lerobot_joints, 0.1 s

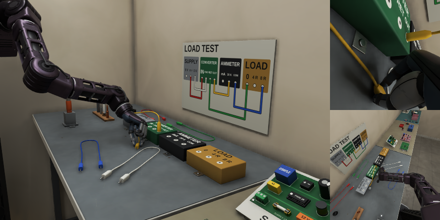R joints -40 35 35 91 0 -71 49, 91 -607 12, -49 -15 -86, 30 -95 0, 1, tips 12 30 104, 13 50 105, 6 37 55, -8 34 50, -17 33 46. Torso joints 791. Base. Camera -749 -1009 337, 92 33 -21, 34 -94 0
{"j1.pos": -39.9, "j2.pos": 35.0, "j3.pos": 34.7, "j4.pos": 90.9, "j5.pos": -0.1, "j6.pos": -71.2, "j7.pos": 49.0, "grip.pos": 1, "thumb_x.pos": 12.5, "thumb_y.pos": 30.2, "thumb_z.pos": 104.3, "index_x.pos": 13.0, "index_y.pos": 49.7, "index_z.pos": 105.4, "middle_x.pos": 5.7, "middle_y.pos": 37.0, "middle_z.pos": 55.5, "ring_x.pos": -8.0, "ring_y.pos": 33.6, "ring_z.pos": 50.4, "little_x.pos": -17.5, "little_y.pos": 32.8, "little_z.pos": 45.6, "t1.pos": 790.9, "forward.pos": 0.0, "left.pos": 0.0, "turn_left.pos": 0.0}

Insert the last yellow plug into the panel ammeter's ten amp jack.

{"j1.pos": -40.7, "j2.pos": 35.3, "j3.pos": 35.6, "j4.pos": 92.1, "j5.pos": 0.7, "j6.pos": -72.0, "j7.pos": 48.5, "grip.pos": 0, "thumb_x.pos": 14.5, "thumb_y.pos": 46.2, "thumb_z.pos": 98.5, "index_x.pos": 16.4, "index_y.pos": 32.6, "index_z.pos": 98.0, "middle_x.pos": 5.7, "middle_y.pos": 37.0, "middle_z.pos": 53.5, "ring_x.pos": -8.0, "ring_y.pos": 33.7, "ring_z.pos": 48.9, "little_x.pos": -17.1, "little_y.pos": 32.7, "little_z.pos": 44.2, "t1.pos": 790.8, "forward.pos": 0.0, "left.pos": -0.1, "turn_left.pos": 0.0}
